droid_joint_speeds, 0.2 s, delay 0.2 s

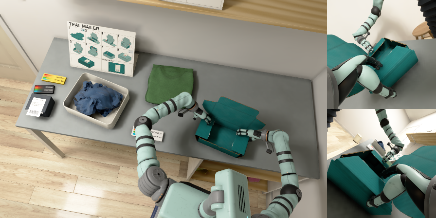R joints 55 41 -40 67 135 -81 -51, 553 -124 81, 0 33 -94, 1 94 33, 72, tips 13 -3 104, 18 81 105, 4 82 105. L joints 66 48 -61 71 142 -71 -55, 547 131 79, 0 -20 -98, 2 98 -20, 70, tips 13 2 104, 18 -80 105, 3 -81 105. Torso joints 244. Base. Camera -124 168 1496, 41 13 -90, 39 -92 5

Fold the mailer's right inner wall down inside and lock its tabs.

[0.00, 0.00, 0.00, 0.00, 0.00, 0.00, 0.00, 0.14, 0.000, 0.000, 0.000, 0.000, 0.000, 0.000, 0.000, 0.000, 0.000, 0.00, 0.00, 0.00, 0.00, 0.00, 0.00, 0.00, 0.17, 0.000, 0.000, 0.000, 0.000, 0.000, 0.000, 0.000, 0.000, 0.000, 0.000, 0.000, 0.000, 0.00]
